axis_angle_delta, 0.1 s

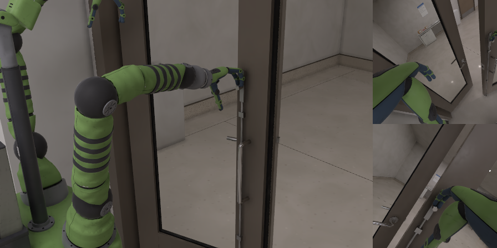R 611 -266 1345, 57 0 -82, 82 0 57, 97, tips 15 -14 146, 24 98 144, 5 98 144. L 403 177 1574, 0 0 -100, -100 0 0, 118, tips 15 27 141, 23 -110 144, 6 -110 144. Camera -440 -1309 1891, 58 71 -40, 76 -64 -3

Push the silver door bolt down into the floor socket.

right position: -0.3 0.5 1.5; rotation: -0.08 0.99 0.07 2.0; gripper: 8.3; thumb: 0.0 0.3 -0.1; index: -0.3 -0.9 0.1; middle: 0.2 -1.1 0.0
left position: 0.1 0.0 0.0
